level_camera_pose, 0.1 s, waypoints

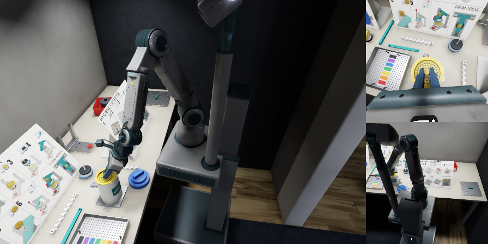R -312 722 584, -55 83 -11, -20 0 98, 12. Base. Camera 879, 1 61 80, 100 -1 0
R422680396445583489480500598012 B500500500

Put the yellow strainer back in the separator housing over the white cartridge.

R422681396445583489480500598000
